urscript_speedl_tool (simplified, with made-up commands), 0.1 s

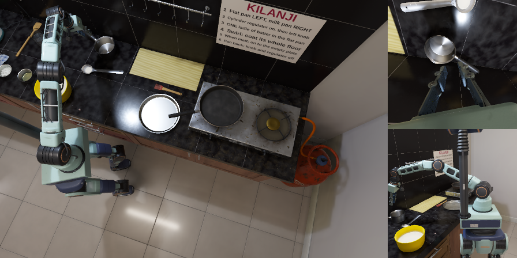R -659 1210 972, 6 93 35, -99 11 -12, 34. Base. Camera 2244, 0 96 29, 100 0 0

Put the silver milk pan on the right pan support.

speedl(in_tool([0.012, 0.010, 0.065, 0.00, 0.00, 0.00]), a=5)
rq_move(193)
set_base([0.000, 0.000, 0.00])
